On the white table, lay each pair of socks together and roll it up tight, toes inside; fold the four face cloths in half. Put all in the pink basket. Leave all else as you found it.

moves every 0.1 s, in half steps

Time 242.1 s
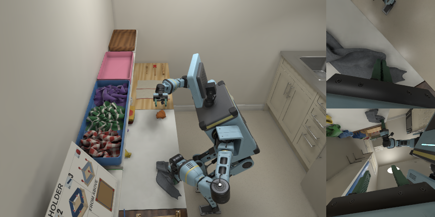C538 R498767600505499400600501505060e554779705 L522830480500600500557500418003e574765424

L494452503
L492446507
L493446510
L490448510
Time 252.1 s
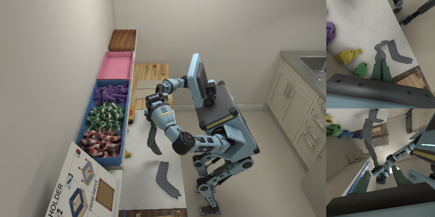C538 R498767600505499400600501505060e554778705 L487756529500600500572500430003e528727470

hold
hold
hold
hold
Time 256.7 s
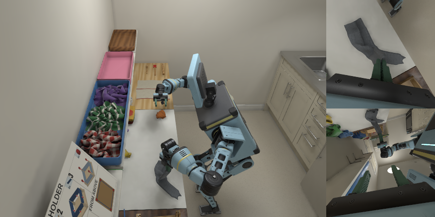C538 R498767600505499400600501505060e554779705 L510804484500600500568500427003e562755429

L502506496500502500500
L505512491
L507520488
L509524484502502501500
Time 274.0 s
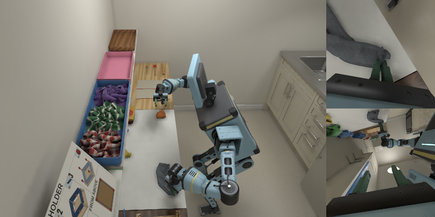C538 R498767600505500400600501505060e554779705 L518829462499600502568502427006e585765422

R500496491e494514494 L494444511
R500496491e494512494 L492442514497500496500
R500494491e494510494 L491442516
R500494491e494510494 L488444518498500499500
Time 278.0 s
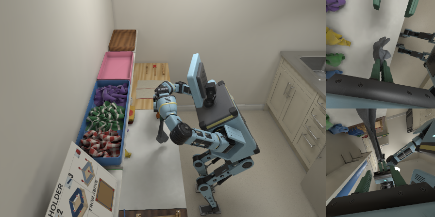C538 R499757581505500400600500505051e540787693 L500758555501600500600499503006e525723483

R500498496 L498500533500494500500
L500500516
L500500504
hold
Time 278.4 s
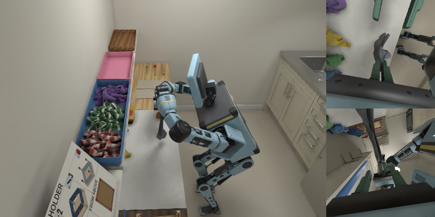C538 R499756581505500400600500505051e539787693 L500758558501600500600499505006e524723487

hold
hold
hold
hold
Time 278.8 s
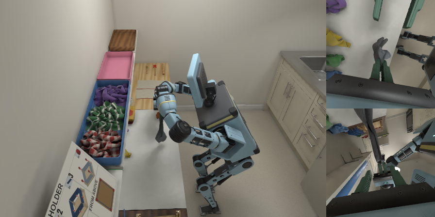C538 R499756581505500400600500505051e539787693 L500758558501600500600499504006e524723487

hold
hold
hold
hold
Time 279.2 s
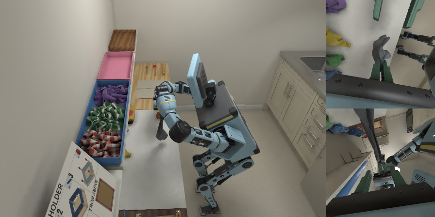C538 R499756581505500400600500505051e539787693 L500758558501600500600499504006e524723487

hold
hold
hold
hold
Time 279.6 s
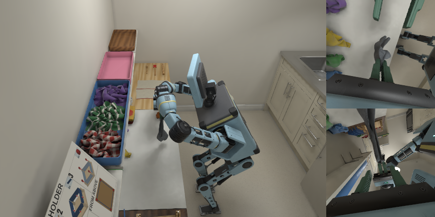C538 R499756581505500400600500505051e539787693 L500758558501600500600499504006e524723487

hold
hold
hold
hold
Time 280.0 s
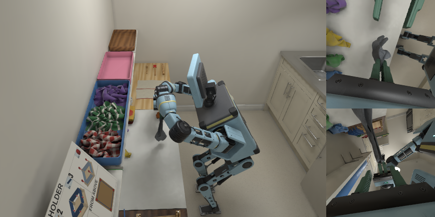C538 R499756581505500400600500505051e539787693 L500758558501600500600499504006e524723487

hold
hold
hold
hold
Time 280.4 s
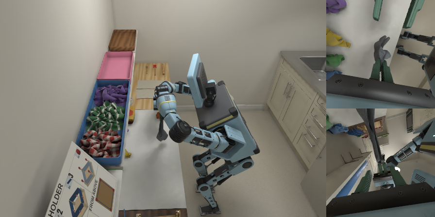C538 R499756581505500400600500505051e539787693 L500758558501600500600499504006e524723487

hold
hold
hold
hold
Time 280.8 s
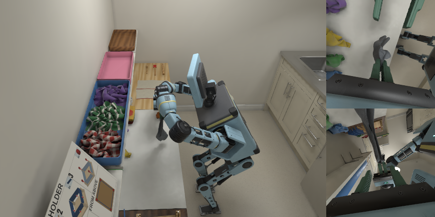C538 R499756581505500400600500505051e539787693 L500758558501600500600499504006e524723487

hold
hold
hold
hold
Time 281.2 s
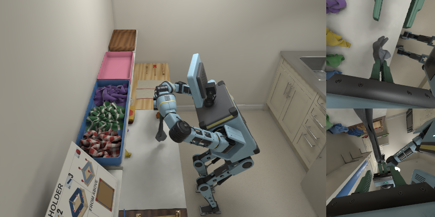C538 R499756581505500400600500505051e539787693 L500758558501600500600499504006e524723487

hold
hold
hold
hold
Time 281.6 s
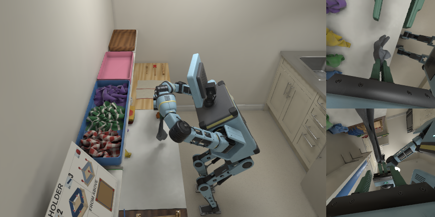C538 R499756581505500400600500505051e539787693 L500758558501600500600499504006e524723487

hold
hold
hold
hold
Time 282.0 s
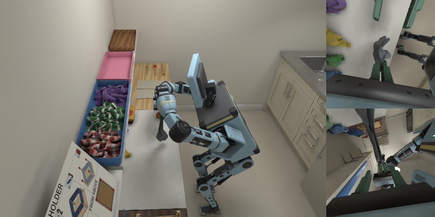C538 R499756581505500400600500505051e539787693 L500758558501600500600499504006e524723487

hold
hold
hold
hold
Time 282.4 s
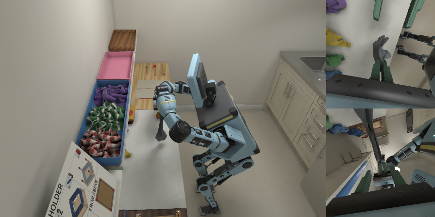C538 R499756581505500400600500505051e539787693 L500758558501600500600499504006e524723487

hold
hold
hold
hold
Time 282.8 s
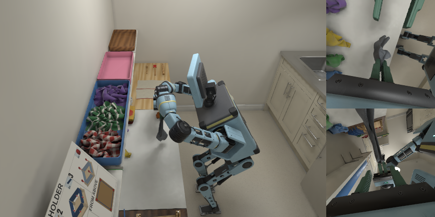C538 R499756581505500400600500505051e539787693 L500758558501600500600499504006e524723487

hold
hold
hold
hold
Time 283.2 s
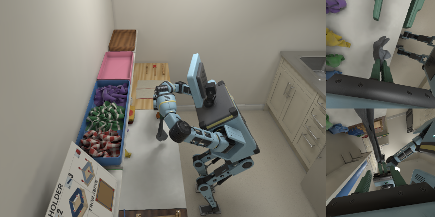C538 R499756581505500400600500505051e539787693 L500758558501600500600499504006e524723487

hold
hold
hold
hold
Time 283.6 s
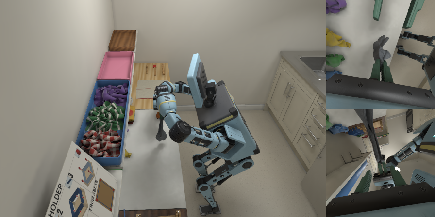C538 R499756581505500400600500505051e539787693 L500758558501600500600499504006e524723487

hold
hold
hold
hold
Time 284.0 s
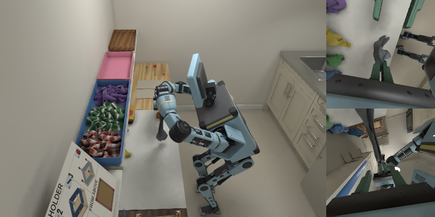C538 R499756581505500400600500505051e539787693 L500758558501600500600499504006e524723487

hold
hold
hold
hold
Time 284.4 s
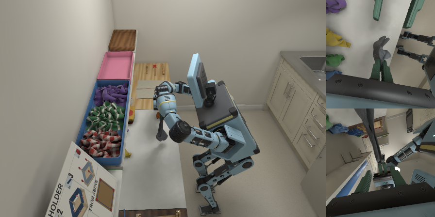C538 R499756581505500400600500505051e539787693 L500758558501600500600499504006e524723487

hold
hold
hold
hold
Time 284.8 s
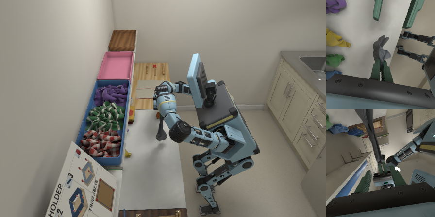C538 R499756581505500400600500505051e539787693 L500758558501600500600499504006e524723487

hold
R501500489
R502502479
R504502468
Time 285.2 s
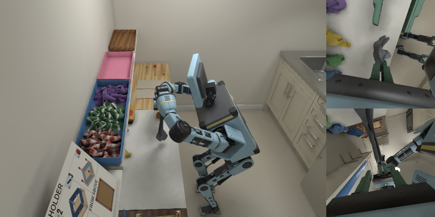C538 R499757578505500400600500505051e538787692 L500758558501600500600499504006e524723487

R503504461501502498497
R505504457
R505504457500500500497
R502504458
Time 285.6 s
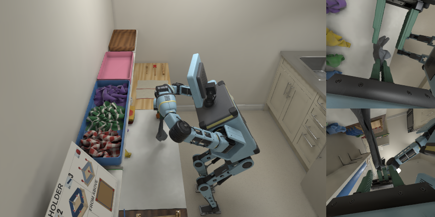C538 R500757568505500400600500505045e533787687 L500758558501600500600499504006e524723487

R501502460
R502500467
R501500478
R501500489
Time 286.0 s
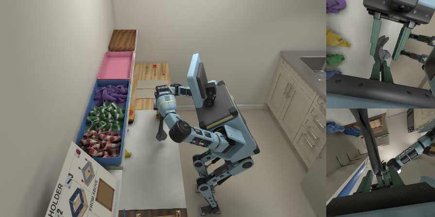C538 R501758562505500400600500505045e529786683 L500758558501600500600499504006e524723487

hold
hold
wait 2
R500500500500500500497
hold
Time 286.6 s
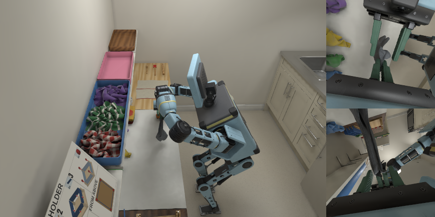C538 R501758562505500400600500505043e528786683 L500758558501600500600499504006e524723487

R500500500500500500497
hold
R500500500500500500497
hold
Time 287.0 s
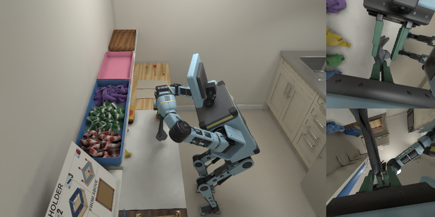C538 R501758562505500400600500505037e528786683 L500758558501600500600499504006e524723487

R500500500500500500497
hold
R500500500500500500497
hold
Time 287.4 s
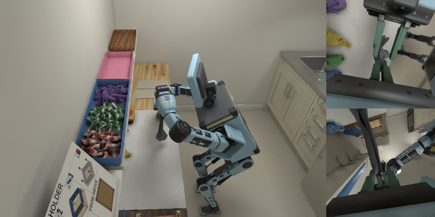C538 R501758562505500400600500505031e528786683 L500758558501600500600499504006e524723487

R500500500500500500497
hold
R500500500500500500497
hold
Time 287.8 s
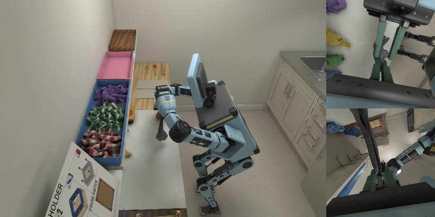C538 R501758562505500400600500505025e528786683 L500758558501600500600499504006e524723487

R500500500500500500497
hold
R500500500500500500497
hold
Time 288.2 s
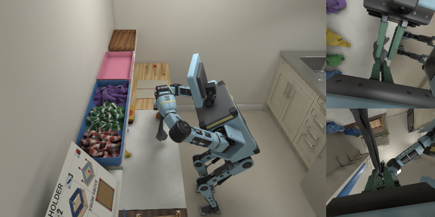C538 R501758562505500400600500505019e528786683 L500758558501600500600499504006e524723487

R500500500500500500497
hold
R500500500500500500497
hold
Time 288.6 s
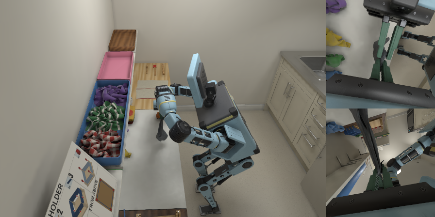C538 R501758562505500400600500505013e528786683 L500758558501600500600499504006e524723487

R500500500500500500497
hold
R500500500500500500497
hold
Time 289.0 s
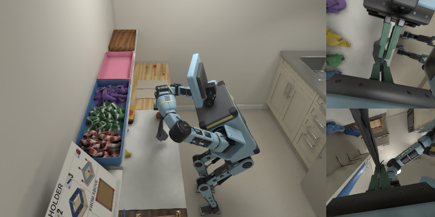C538 R501758562505500400600500505006e528786683 L500758558501600500600499504006e524723487

hold
hold
hold
hold
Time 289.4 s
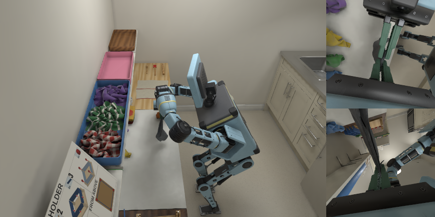C538 R501758562505500400600500505006e528786683 L500758558501600500600499504006e524723487

hold
hold
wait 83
L500500500500498500510
L500500500500500500506
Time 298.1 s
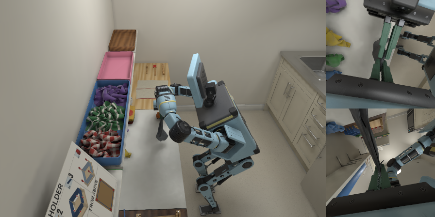C538 R501758562505500400600500505006e528786683 L500758558501600500600499505013e524723487

hold
hold
hold
hold
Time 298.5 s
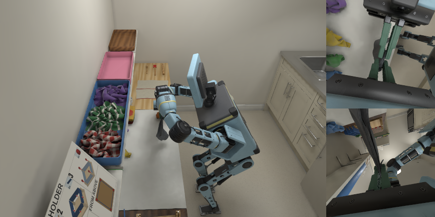C538 R501758562505500400600500505006e528786683 L500758558501600500600499504012e524723487

hold
hold
hold
hold
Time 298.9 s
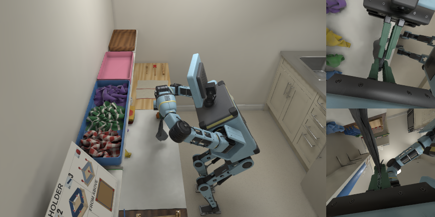C538 R501758562505500400600500505006e528786683 L500758558501600500600499504012e524723487

hold
hold
hold
hold
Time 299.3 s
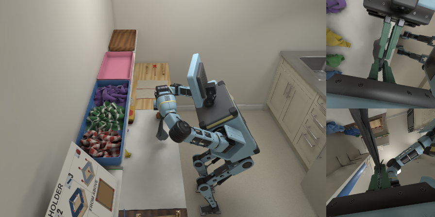C538 R501758562505500400600500505006e528786683 L500758558501600500600499504012e524723487

hold
hold
hold
hold
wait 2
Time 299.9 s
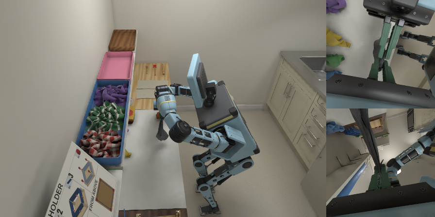C538 R501758562505500400600500505006e528786683 L500758558501600500600499504012e524723487

hold
hold
hold
hold
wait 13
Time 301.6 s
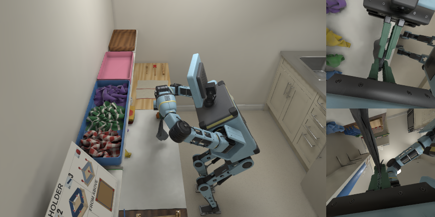C538 R501758562505500400600500505006e528786683 L500758558501600500600499504012e524723487

hold
hold
hold
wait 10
L500500500500500500508
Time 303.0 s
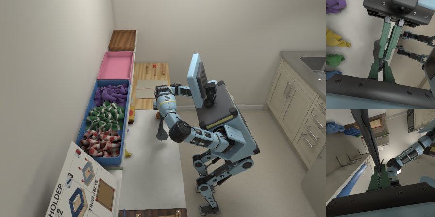C538 R501758562505500400600500505006e528786683 L500758558501600500600499504012e524723487

L501496498
L500488496500500500504
L499480493
L499476493500500500503
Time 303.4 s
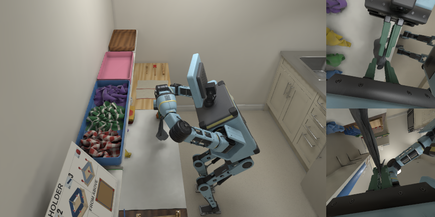C538 R501758562505500400600500505006e528786683 L500756557501600500600499504024e525722487

L502476492
L500476491e511484497
L499478493
R500500500 L500482496
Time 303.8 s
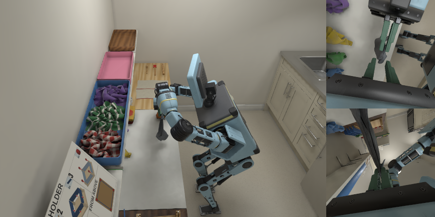C538 R501758562505500400600500505006e528786683 L500751555501600500600499504027e527719486

L499490497
hold
hold
hold
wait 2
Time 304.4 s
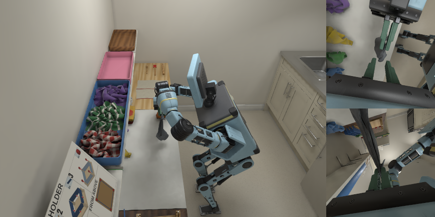C538 R501758562505500400600500505006e528786683 L500750555501600500600499504027e527719486

hold
hold
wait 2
R500500500496502507500 L502500496503492499503
R498502499494502515500 L503498495508482498500
